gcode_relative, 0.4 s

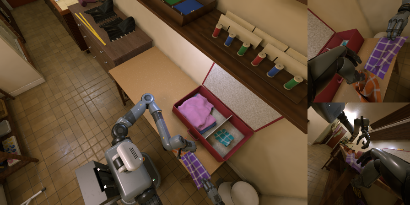R 440 -331 -8, 9 70 -70, 7 70 71, 56, tips 17 11 124, 27 83 125, 6 83 124, -13 40 66. L 449 -87 114, -2 0 -100, -88 48 2, 34, tips 17 -21 123, 26 -72 125, 6 -72 125, -13 -40 66. Base. Camera 132 -132 1218, 24 40 -88, 86 -51 0

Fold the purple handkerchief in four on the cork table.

T1 G91 G1 X0.1 Y-0.1 Z-1.8
T2 G91 G1 X0.0 Y0.0 Z0.0 A0.0 B0.0 C0.0 S34.2
